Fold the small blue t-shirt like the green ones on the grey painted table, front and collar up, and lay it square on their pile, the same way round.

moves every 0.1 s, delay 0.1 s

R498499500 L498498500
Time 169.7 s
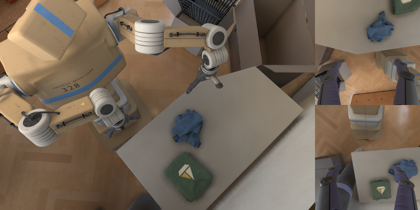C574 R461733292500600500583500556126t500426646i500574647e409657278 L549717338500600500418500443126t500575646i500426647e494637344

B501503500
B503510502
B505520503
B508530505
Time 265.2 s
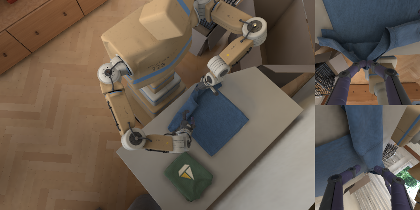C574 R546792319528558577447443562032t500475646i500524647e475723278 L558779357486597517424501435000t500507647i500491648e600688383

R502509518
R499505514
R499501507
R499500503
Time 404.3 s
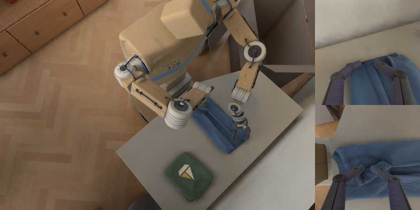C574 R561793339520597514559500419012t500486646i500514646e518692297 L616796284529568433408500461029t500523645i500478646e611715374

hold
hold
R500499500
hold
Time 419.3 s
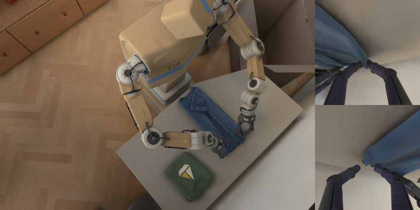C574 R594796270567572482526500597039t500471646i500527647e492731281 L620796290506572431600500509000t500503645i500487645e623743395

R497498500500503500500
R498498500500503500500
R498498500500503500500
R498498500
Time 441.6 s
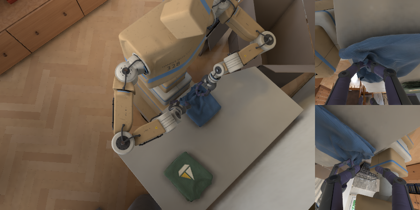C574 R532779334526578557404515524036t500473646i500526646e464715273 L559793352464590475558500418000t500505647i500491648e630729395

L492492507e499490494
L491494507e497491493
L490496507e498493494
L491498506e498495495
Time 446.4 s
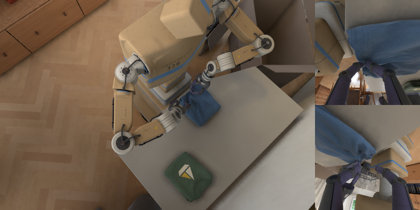C574 R532779334526578557404515524036t500473646i500526646e464715273 L552794354465590474558500419000t500502646i500491648e626728390

hold
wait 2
L500498502t500478487
L499497502t500484490i500530482
L499496502t500499497i500512492
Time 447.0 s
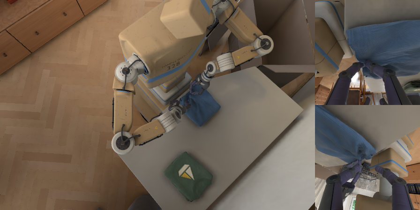C574 R532779334526578557404515524036t500473646i500526646e464715273 L551795354465590474558500419000t500502646i500491648e626728390

L499496502t500513500i500496498
L499496502500501500500t500515501i500492499
L499496502t500514501i500491499
Lt500506500i500494500
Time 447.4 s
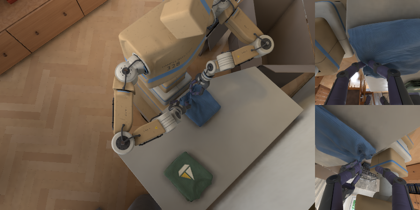C574 R532779334526578557404515524036t500473646i500526646e464715273 L551794354464590474558500418012t500515646i500487646e626727389

Lt500501500
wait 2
Lt500499500
R500499501500500501500t500499500 L500498501t500502500i500498500
R500499501501499501500 L501494502500502501500
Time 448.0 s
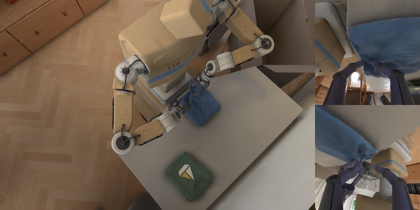C574 R532780334526578557404514524036t500473646i500526646e464715273 L551793354464590474558500418019t500518646i500482646e626727389

R500498501501498501500t500498500i500502500 L502488503500506502500t500506500i500494500
R500498501501496502500 L504483505500510504500
R501499501501495502500t500497500i500503500 L507482507499513505500t500505500i500494500
R501499501501495502500 L510484508499515505500t500505500i500495500
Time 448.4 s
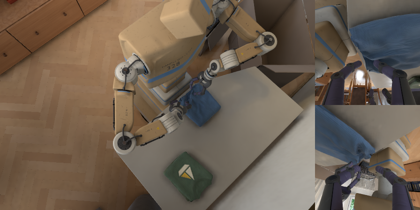C574 R532779334521577560403512520040t500471646i500528646e467715272 L553788356457588479547502412031t500524646i500477646e630724394

R500499500501494503500t500497500i500504500 L511487508499517505500t500506500i500494500
R499500500501493503500i500503500 L511489508499517506500t500505500i500494500
R499501499501494503500t500497500i500503500 L512491509499517506500t500505500i500494500
R499501500502494503500i500502500 L512493509498517506500t500504500i500495500
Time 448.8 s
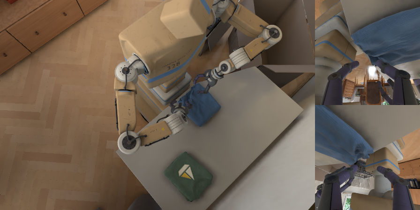C574 R531780334514577562401508512046t500468646i500531646e470714273 L557784359448584488527503404043t500530646i500471646e634723399

R498502500502494503500t500497500i500503500 L511496508498517506500t500504500i500496500
R498503500501493503500 L511498507499517506500
R498503500501494503500t500498500i500503500 L511500507499517506500t500503500i500497500
R498505500501494503500 L510502506499516506500
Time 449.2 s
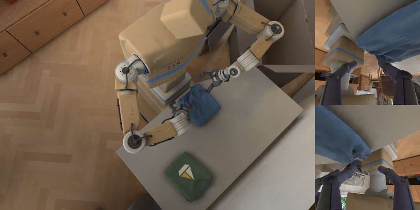C574 R531781333504575566400503502052t500465646i500534646e476714273 L562782362438579502499503400052t500535646i500466646e637722404

R498506501501494503500t500498500 L509503505499516505500t500502500i500498500
R498505501501495502500 L507503503499514504500
R498504501501496502500t500499500 L505503502499510503500
L502502502499505502500
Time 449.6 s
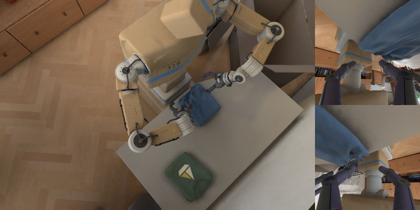C574 R530784333496574567400500495055t500464646i500535646e481715274 L565784364435574514480501402055t500536646i500465646e636721402

hold
hold
hold
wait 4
R500502502500499499500 L498502501499502500500
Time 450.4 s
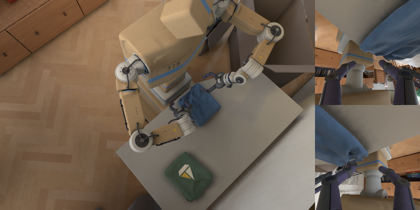C574 R530784333496574567400499494055t500464646i500535646e481715274 L566784364434574514479500402055t500536646i500465646e636721402

R500506504500497498500 L497506502498503500500
R501510506500495497500 L496510502497505500500
R501512506500494496500 L496512502497506500500
R501514506500494495500 L496513502496507500500
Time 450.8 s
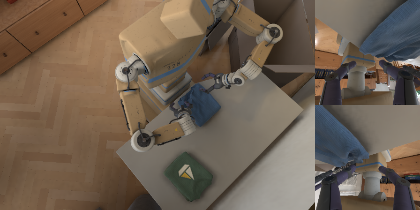C574 R530788335494574567401503488055t500464646i500535646e484717275 L564788364435574516472497404055t500536646i500465646e634723400

R501514504500494495500 L497514501496506501500
R501514503500496497500 L497514501497504501500
R501515503 L497515500
R501514502 L498515500
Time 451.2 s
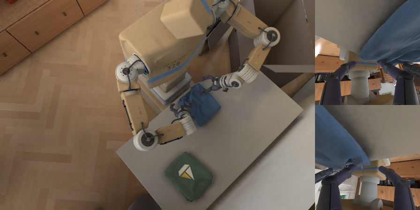C574 R531795336494574567402508482055t500464646i500535646e486720276 L563795364435574518466493406055t500536646i500465646e633726398

R500514502 L499514500
R499512501 L499511500
R499508501 L499508501
R499504501 L499504501
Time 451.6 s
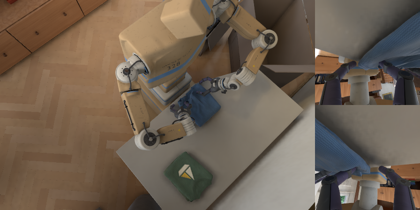C574 R531800336494574567402508482055t500463646i500535646e487723277 L563800364435574518466493406055t500536646i500465646e631729398

Rt500501500
Lt500499500
hold
R500500501 Li500500501
hold
Ri500500501
Rt500505501i500495501 Lt500495500i500505500
R501500501500499499500t500505500 L499500499
R502501501t500505500i500495500 L498501498498500500500t500495500
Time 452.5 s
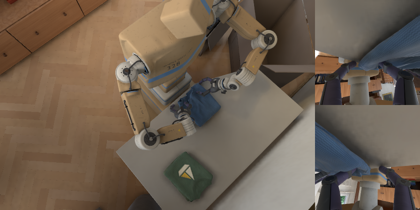C574 R531800336494574567402508482053t500466646i500535647e488723277 L563800364435574518466493406053t500534646i500465647e631729397

R502501502500500498500t500506500i500494500 L498500498t500495500i500505500
R503501502 L499500498498500500500t500495500
R503501502500500498500t500505500 L498501497498500500500t500495500i500505500
R503501502500500498500t500506500i500495500 L498501497498500500500t500495500i500505500
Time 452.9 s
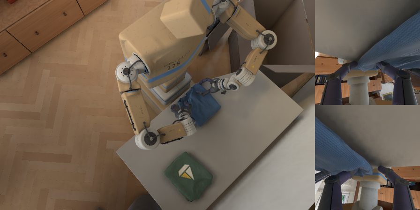C574 R532800337494574567402509482045t500471646i500533647e488724277 L562800363435574517466491406045t500529646i500468646e631729397

R503501502500501497500t500506500i500494500 L498501497498500501500t500495500
R503501501t500506500 L499501497497500501500t500495500
R503501501500500497500t500506500 L498501497496500501500t500495500
R503501502500500497500t500506500i500495500 L498501497t500495500
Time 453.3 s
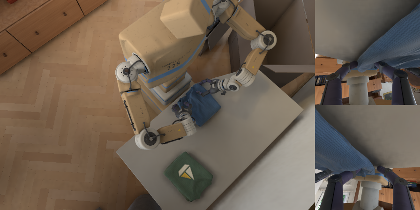C574 R534800337497574567402512482037t500477647i500530647e488724277 L562800362434574515466489407039t500524646i500469646e631729397

R503501502501500496500t500506500i500495500 L498501497496499500500t500495500
R503501501501500496500t500507499i500495500 L498501497496499501500t500495500
R503502501500500496500t500507499i500495500 L499502497495500501500t500495500
R502502502500500495500t500506499i500495500 L499502497494500501500t500494500
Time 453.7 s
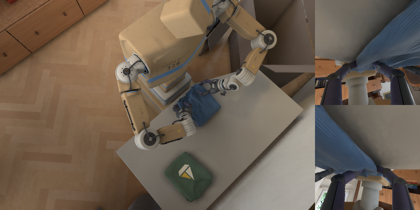C574 R535800337499573568403516482027t500483646i500527647e487724277 L562800361433573513466485407032t500518646i500469646e631730398

R502502502501500494500t500506500i500495500 L498502496493499501500t500494500i500500501
R502502501501501493500t500505500i500501500 L498503496493499502500t500494500
R503502501502501491500t500505500 L498503497491500503500t500494500i500499501
R502502501501500491500t500506500 L499504497490500502500t500494500i500499501
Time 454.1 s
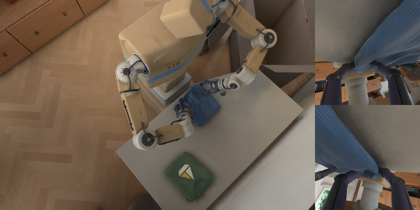C574 R536800337505572569404524482018t500489646i500524646e483726276 L561799359431572507467478408027t500511647i500467646e633731401

R502502501500500494500t500506499 Lt500494499i500499501
Rt500506500i500503502 Lt500494499
Rt500506500 L499505498497499500500t500494500
Rt500507497i500493500 Lt500495498i500507501
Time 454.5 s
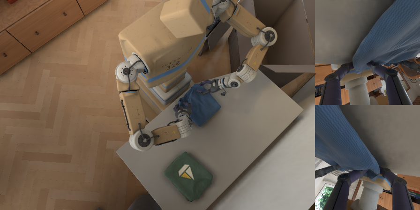C574 R537800338509571570406530482014t500494647i500525645e481726276 L561799359430571504467472410022t500505646i500467645e634731403

Rt500515491i500479494 Lt500488493i500521497
Rt500522486i500469488 Lt500481488i500533491
Rt500521487i500472488 Lt500480488i500530490
Lt500481489
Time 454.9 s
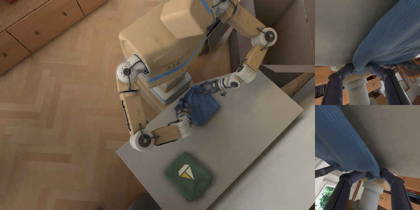C574 R538800338510571570406530482003t500499645i500518644e481727276 L561800358430571502467471410004t500499644i500479644e634732403

Lt500481489i500525490
R498501500 Lt500481489
hold
Li500526490
R498499500501500500500 L500500502500500501500
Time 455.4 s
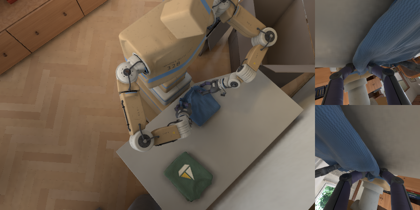C574 R537800338510571570406531482003t500499645i500518644e481727276 L561800358430571501467470410003t500498644i500479644e634732404

R498497500502500500500 L500498503500500502500
R497494500503501500500 L500494503500500503500
R497490499505501499500 L501490503500499505500
R497488499506500499500t500520488 L501488503499499506500
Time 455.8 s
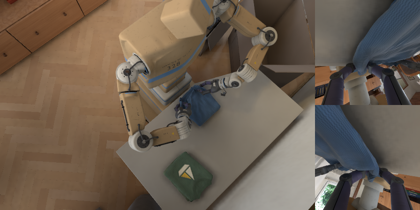C574 R537798337512568573407532485002t500499645i500518644e479727276 L561798358427568501469468410002t500498644i500479644e635732405

R498487499506500499500t500514492i500483494 L501488503499500506500t500488493i500517495
R498488499505501499500t500509496i500490498 L501488502499500506500t500493496i500509498
R498488499505501499500 L501487502500499506500
R498489500505500500500 L501489502500499505500
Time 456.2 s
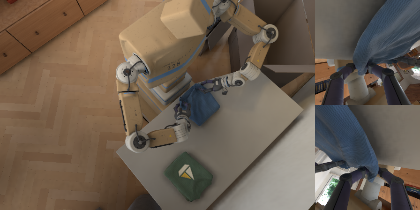C574 R536793337513561578407535488003t500499646i500519645e476726275 L562793359421561500473465410004t500498644i500478645e636732409

R499491500504500500500t500511495i500489497 L501492502499500503500i500510497
L500495501499500502500
R499498501 L500497501500500501500
Ri500488496
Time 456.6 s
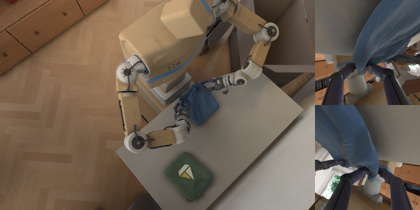C574 R536791337513559580407536489003t500499646i500519645e475726275 L562791359419558499474464410004t500498644i500478645e637732410

hold
L499499501
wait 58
R499498500501500500500
R500494500503501500500 L500495500500499503500
R500490499506501500500 L501490499501499506500
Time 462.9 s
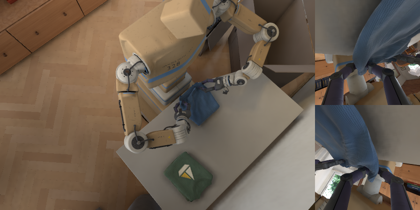C574 R536790337514557581407536490003t500499646i500519645e475726275 L562790359418557499475464410004t500498644i500478645e637732410

R502485498509502500500 L503485498501498509500
R504481496512503500500 L505482497502497512500
R505479494514504500500 L506480495502497514500
R505480494514504500500 L507479493502497514500
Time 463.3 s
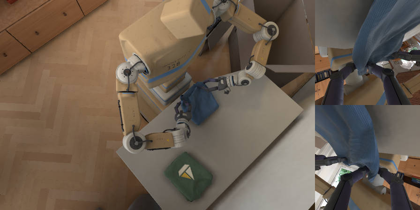C574 R538783335517544588407537500003t500499646i500519645e473727275 L564783357410544498484463408004t500498644i500478645e637733412

R506481493513505501500 L507480493502495512500
R506481493511507501500 L507482493503493511500
R506483493509509502500 L507483493503490509500
R506484493507511503500 L507484493504489507500
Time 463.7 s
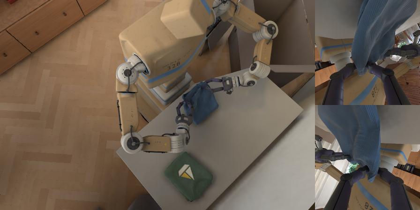C574 R541775331525529592407534515003t500499646i500519645e469729275 L567776354405530490499466406003t500498644i500478645e638735416

R507485492507512504500 L508485493504488506500
R508485490507512504500 L509485491505488506500
R509485489507512504500 L510485490504488506500
R509486490506512504500 L510486490504488506500
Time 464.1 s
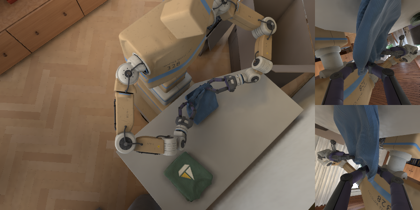C574 R544770327539522589410527533003t500499646i500519645e462731276 L570770349406523476518473405003t500498644i500478645e639737423

R509486490506513504500 L510486490504487507500
R509486489507512503500 L510486490504488506500
R511486487507512503500 L511486489504488506500
R513486484506511503500 L513486486504489506500
